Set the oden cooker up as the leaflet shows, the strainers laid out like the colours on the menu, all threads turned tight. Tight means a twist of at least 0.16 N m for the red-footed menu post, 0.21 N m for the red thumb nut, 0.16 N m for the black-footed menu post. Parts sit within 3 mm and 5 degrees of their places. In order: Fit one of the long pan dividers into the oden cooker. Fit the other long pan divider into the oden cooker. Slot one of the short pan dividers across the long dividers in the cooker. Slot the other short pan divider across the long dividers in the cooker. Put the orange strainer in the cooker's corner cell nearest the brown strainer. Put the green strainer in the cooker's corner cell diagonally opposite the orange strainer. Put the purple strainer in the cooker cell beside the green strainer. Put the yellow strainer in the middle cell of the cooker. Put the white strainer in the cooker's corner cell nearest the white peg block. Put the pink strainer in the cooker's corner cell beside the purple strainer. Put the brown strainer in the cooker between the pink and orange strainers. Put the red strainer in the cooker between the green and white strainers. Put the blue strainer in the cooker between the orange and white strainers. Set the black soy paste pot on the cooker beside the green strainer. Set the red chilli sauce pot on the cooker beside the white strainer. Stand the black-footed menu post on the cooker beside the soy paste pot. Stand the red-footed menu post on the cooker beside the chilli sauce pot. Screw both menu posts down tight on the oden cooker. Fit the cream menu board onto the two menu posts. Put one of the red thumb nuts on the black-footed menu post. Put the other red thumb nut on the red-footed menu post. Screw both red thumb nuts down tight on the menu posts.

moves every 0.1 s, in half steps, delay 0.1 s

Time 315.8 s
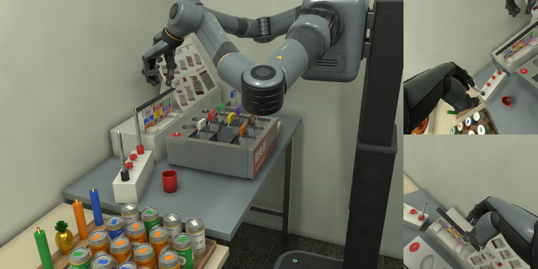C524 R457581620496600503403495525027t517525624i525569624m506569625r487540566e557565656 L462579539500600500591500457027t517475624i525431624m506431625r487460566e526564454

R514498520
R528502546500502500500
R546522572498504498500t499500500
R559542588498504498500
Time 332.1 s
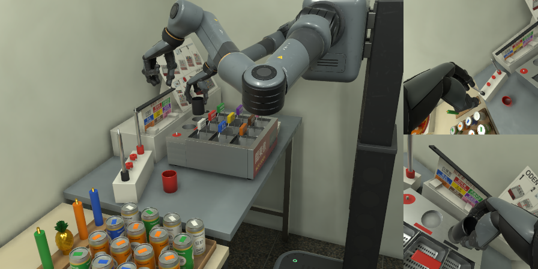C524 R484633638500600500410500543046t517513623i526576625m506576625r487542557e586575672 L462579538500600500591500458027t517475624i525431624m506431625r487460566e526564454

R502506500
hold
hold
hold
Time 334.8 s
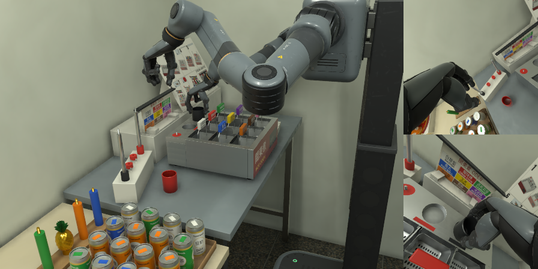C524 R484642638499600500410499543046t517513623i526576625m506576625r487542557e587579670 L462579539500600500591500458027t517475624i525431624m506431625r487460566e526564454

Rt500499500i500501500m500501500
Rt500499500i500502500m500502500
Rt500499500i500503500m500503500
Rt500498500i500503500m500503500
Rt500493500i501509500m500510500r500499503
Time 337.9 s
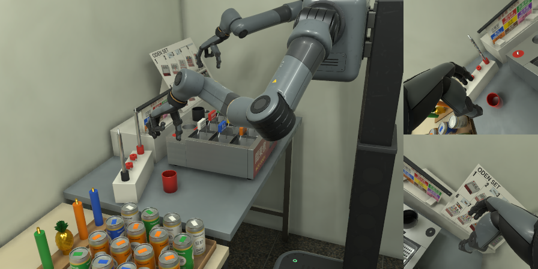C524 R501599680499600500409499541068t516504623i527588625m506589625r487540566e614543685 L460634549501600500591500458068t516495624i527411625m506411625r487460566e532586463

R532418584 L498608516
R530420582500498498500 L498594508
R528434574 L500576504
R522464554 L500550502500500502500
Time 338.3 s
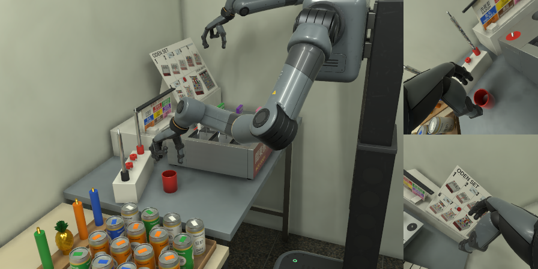C524 R507582698500600500409500540068t516504623i527588625m506589625r487540566e621532684 L460655552501600500591500458068t516495624i527411625m506411625r487460566e536594470

R514490532 L500526500
R504500512
L498502498
R500500500500500500500
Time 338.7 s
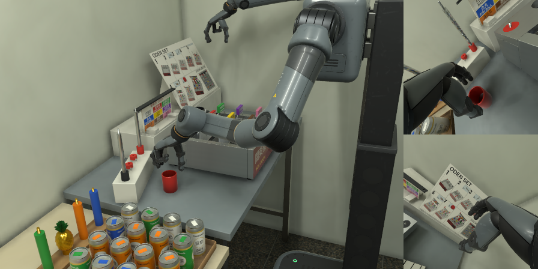C524 R509581702500600500409500541068t516504623i527588625m506589625r487540566e622531683 L460659552500600500591500458068t516495624i527411625m506411625r487460566e536596471

hold
hold
hold
L496520500
L490540500t500498500i500503500m500503500
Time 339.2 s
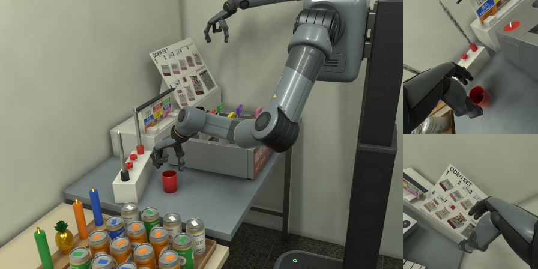C524 R509581702500600500409500541068t516504623i527588625m506589625r487540566e623531683 L459659552500600500591500458068t516495624i527411625m506411625r487460566e536596472

R498500498 L492546500t500496500i499506500m500505500e496508516
L496540500m500505500
L500524500t500496500i499505500m500505500
Lt500496500i500505500m500505500
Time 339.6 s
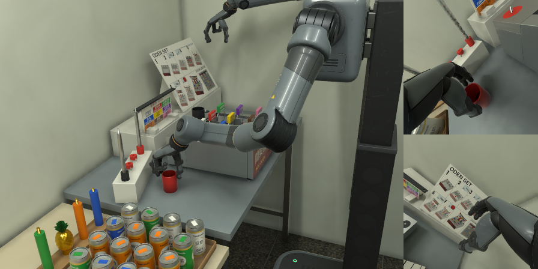C524 R509581702500600500409500541068t516504623i527588625m506589625r487540566e622531683 L458669552500600500591500458059t516492624i527417625m506416625r487460566e536598475

Lt500496500i500505500m500505500
Lt500496500i500505500m500505500
R500500500 Lt500496500i500505500m500505500
Lt500501500i500505500m500505500
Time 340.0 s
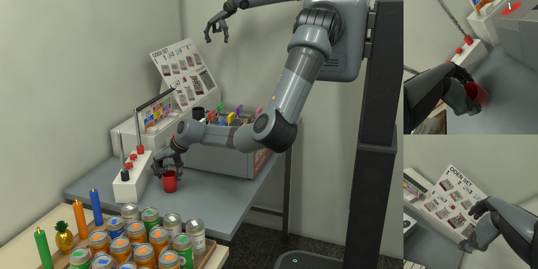C524 R509581702500600500409500541068t516504623i527588625m506589625r487540566e622531683 L458669552500600500591500458049t516488624i526423625m506422625r487460566e536598475

Lt501497500i500501500m500501500
Lt501491499i500502500m500502499r500500498
L500494498t501485498i500503499m500504498r500500497
L500466498i500505499r500500497
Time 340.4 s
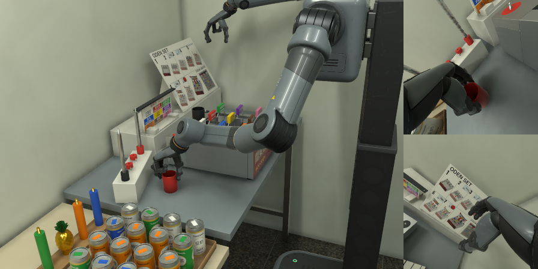C524 R509581702500600500409500541068t516504623i527588625m506589625r487540566e622531683 L458668552500600500591500458047t517487623i526423625m506423625r487460565e536598474

L500432500t501486499i499508499m500508499r500500497
L500402504r500500497
L500384510r500500497
L506386530t501486498r500500497
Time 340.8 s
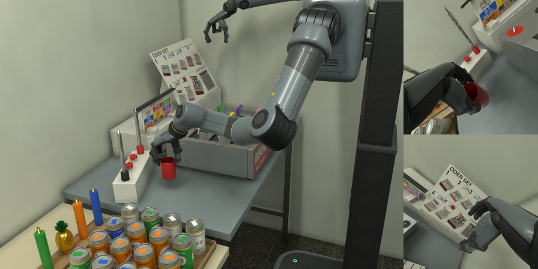C524 R509581702500600500409500541068t516504623i527589625m506589625r487540566e622531683 L458649553499600500591501458046t517487624i526424625m506423625r487460561e534592469

L514396554e462484514
L520418582m500507498r500499498
L525446602
L529470616
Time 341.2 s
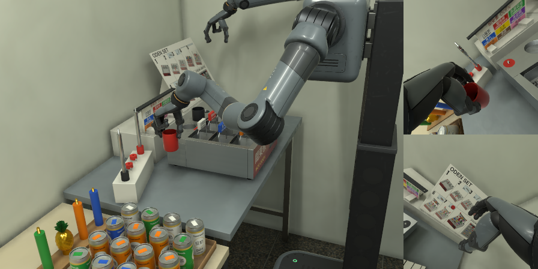C524 R509581702500600500409500541068t516504623i527589625m506589625r487540566e622531683 L463631569500600500591500458046t517487623i526424625m506424625r487459558e526593478

L531484620r500499499
L533490618e471514596
L533492618500502500500
L533492618r500499499
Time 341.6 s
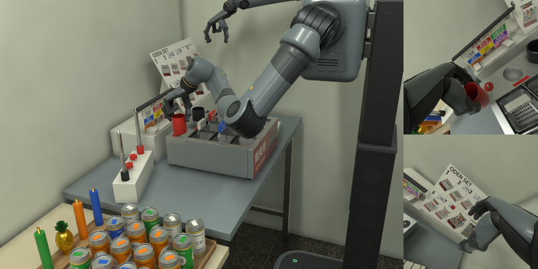C524 R509581702500600500409500541068t516504623i527588625m506589625r487540566e622531683 L470629595500600500591500458046t517487623i526424625m506424625r487458557e519596499

L531494616
L527502602
L522514580500500502500
L514524546e502496538
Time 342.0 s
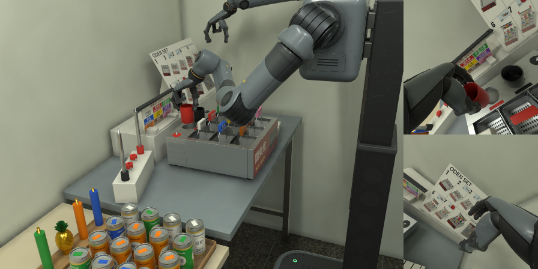C524 R509581702500600500409500541068t516504623i527589625m506589625r487540566e622531683 L476629618500600499590500457046t517487623i526424625m506424625r486457556e518596520

L504526514e500500508
L500516498
hold
hold
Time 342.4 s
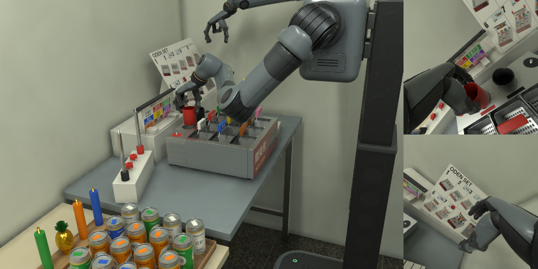C524 R509581702500600500409500541068t516504623i527589625m506589625r487540566e622531683 L476633620500600499590500457046t517487623i526424625m506424625r486457556e518596521

L500500500
hold
hold
hold
hold
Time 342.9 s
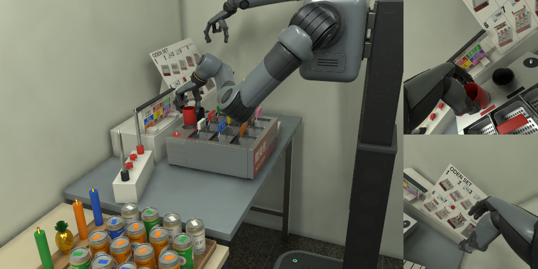C524 R509581702500600500409500541068t516504623i527588625m506589625r487540566e622531683 L476633620500600499590500457046t517487623i526424625m506424625r486457556e518596521

L498504498
L496508498
L494510498
L496508498
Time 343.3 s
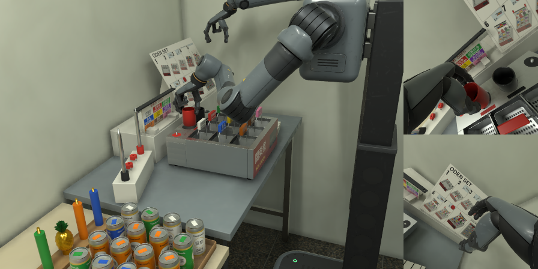C524 R509581702500600500409500541068t516504623i527588625m506589625r487540566e622531683 L476634619500600499590500457046t517487623i526424625m506424625r486457556e518596521

L498510500
L500510500
L502510500
L502510500
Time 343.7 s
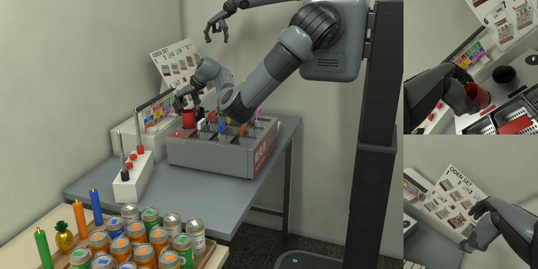C524 R509581702500600500409500541068t516504623i527588625m506589625r487540566e622531683 L475637619500600499590500457046t517487623i526424625m506424625r486457556e519597521

L500508500
L500504500
L500502500
hold
